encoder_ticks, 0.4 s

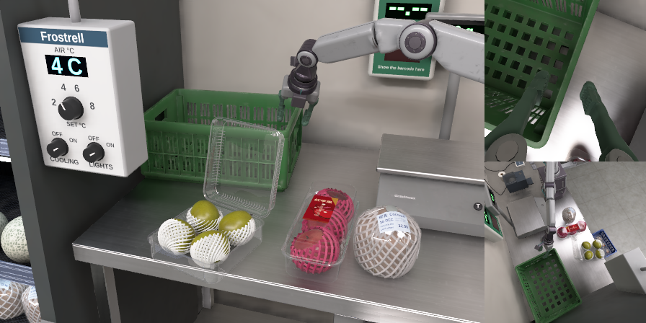R joints 21 72 37 -27 49 -105, 596 -304 178, 25 -47 -85, -96 -20 -17, 48. Camera 349 860 598, 29 -86 -42, -95 -31 -1
2282,2869,2470,1735,2608,851,48

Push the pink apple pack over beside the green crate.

2225,2719,2625,1753,2631,904,77
